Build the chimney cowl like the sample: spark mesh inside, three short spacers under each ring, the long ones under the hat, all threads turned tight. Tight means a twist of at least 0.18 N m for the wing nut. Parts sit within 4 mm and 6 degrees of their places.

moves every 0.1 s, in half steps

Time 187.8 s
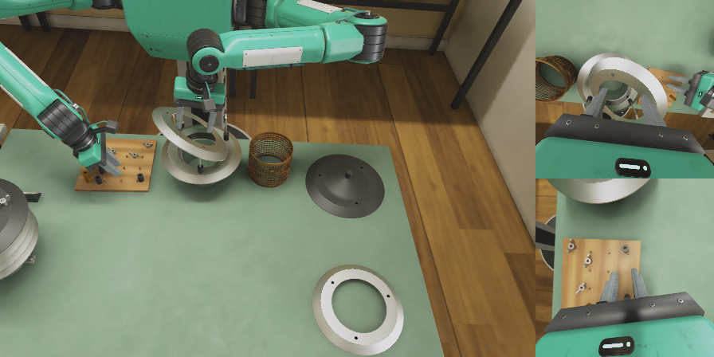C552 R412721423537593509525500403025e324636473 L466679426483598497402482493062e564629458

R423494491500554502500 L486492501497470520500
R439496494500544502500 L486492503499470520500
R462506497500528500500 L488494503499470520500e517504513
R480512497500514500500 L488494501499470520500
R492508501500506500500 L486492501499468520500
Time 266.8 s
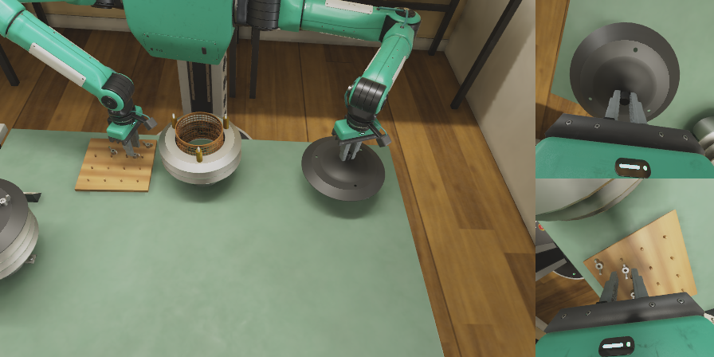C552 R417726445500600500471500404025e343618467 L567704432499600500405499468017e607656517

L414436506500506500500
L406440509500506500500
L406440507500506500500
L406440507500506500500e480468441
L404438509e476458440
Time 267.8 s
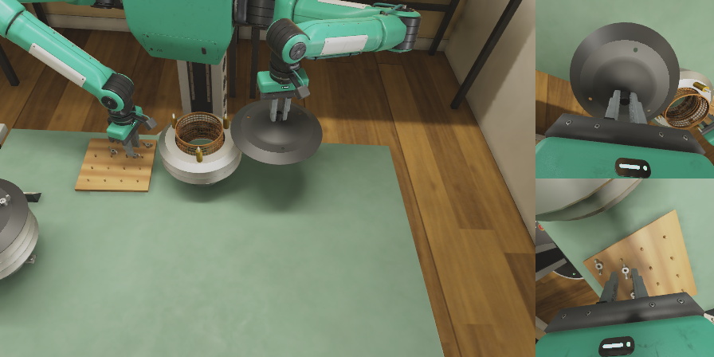C552 R417726445500600500471500404025e344618467 L515674435500600500402500478017e593639486

L396462507500506500500e443454432
L394472507500506502500e437458432
L392480510500506502500e431462433
L390488510e425468433
L390492508500504500500e419470435
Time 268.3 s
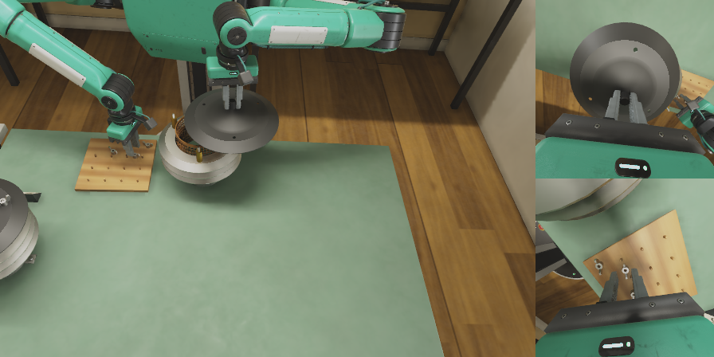C552 R417726445500600500471500404025e344618467 L486669437500600500401500483017e576628468

L394494507498506500500e418472442
L404498509498506500500e422476451
L432508507e445490466
L464516503e470502478
L486512501e489506489
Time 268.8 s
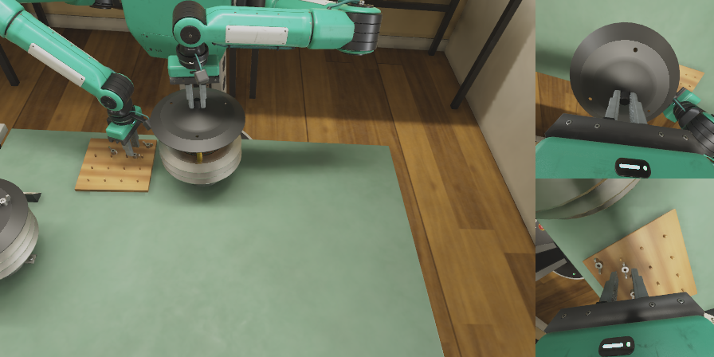C552 R417726445500600500471500404025e344618467 L467672438500600500401500486017e559623456

L498502502e498504496
Le500502500
hold
hold
hold
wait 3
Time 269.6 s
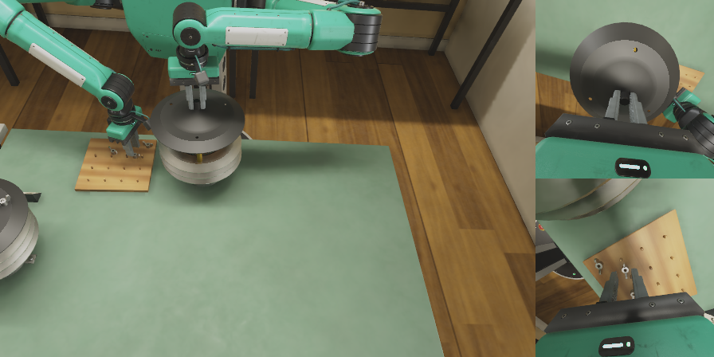C552 R417726445500600500471500404025e344618467 L467672438500600500401500486017e558623456

L500508502502502500500
L502522504
R500506502500502500500 L502528504
R500508500 L502528504
R500510500 L500524504
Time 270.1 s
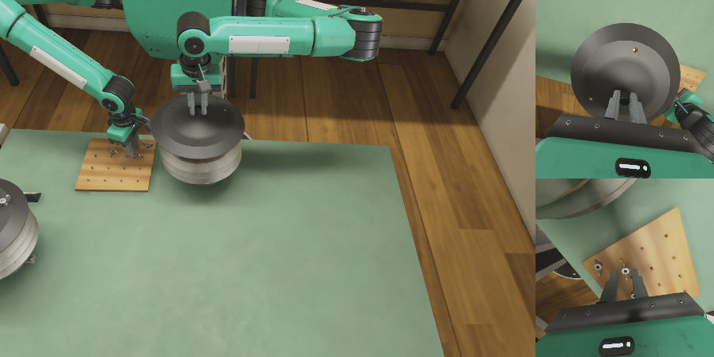C552 R416728446499600500470500404025e344619467 L468678438498600500401498487018e560627456

R500508500e491526493 L500518504
R500508500e483532493 L500514504
R500508500e486528495 L498514504
R502508502e490520497 L498516504502500496500
R502506502 L500518504
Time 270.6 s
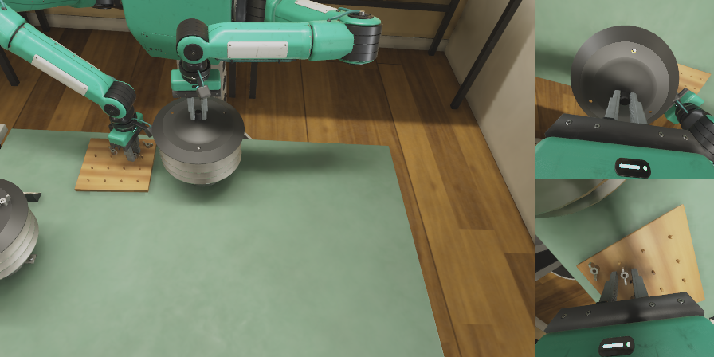C552 R416732445499600501471500404025e343625465 L468681438499600501401499487017e560628455

R500502502 L500516506
hold
R500496500498502496475 L500514506
hold
hold
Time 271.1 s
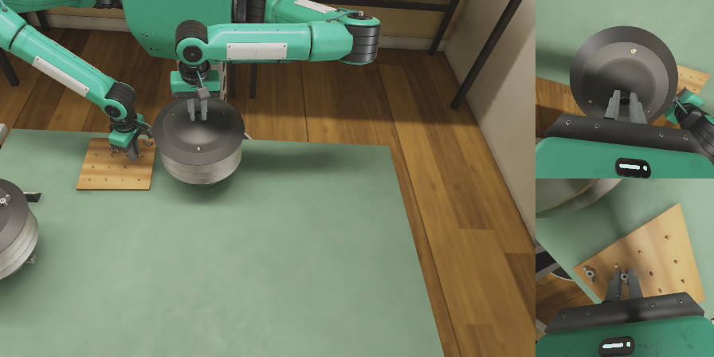C552 R416733445499600500470499405013e343625464 L468681438500600501401500486017e559628455

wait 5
R502494500
hold
hold
L500504504
R502494502500500498500 L498494504500502500500
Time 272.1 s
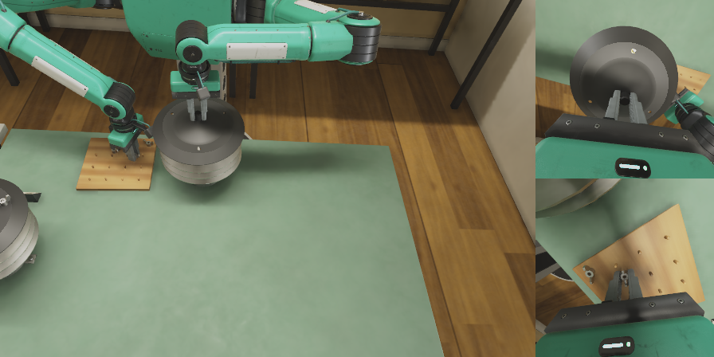C552 R416733445500600500470500405013e342626465 L468681438499600501401499486017e559628455

L500488502500504500500
L500484502500506498500
L500486502500506498500
hold
hold
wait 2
